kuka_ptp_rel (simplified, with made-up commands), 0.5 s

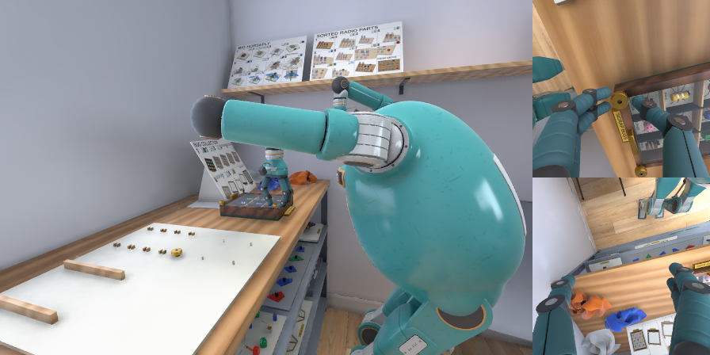R joints 143 116 -84 129 124 -110 -42, 291 -358 245, 0 0 -100, 0 100 0, 126, tips 0 -75 146, 12 74 147, -12 74 147. L joints 114 57 -79 125 -82 83 87, 375 79 62, 0 0 -100, 99 -10 0, 29, tips 0 23 146, 12 -22 147, -12 -22 147. Torso joints 415. Base. Camera -43 822 299, 51 -84 -17, -86 -52 -3

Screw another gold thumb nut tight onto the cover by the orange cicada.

R: PTP_REL {A1 -0.06, A2 -0.02, A3 -0.07, A4 0.02, A5 -0.05, A6 0.08, A7 -0.01}
L: PTP_REL {A1 1.46, A2 0.83, A3 -1.99, A4 0.26, A5 0.87, A6 -1.77, A7 56.88}
L: GRIP(28.5)
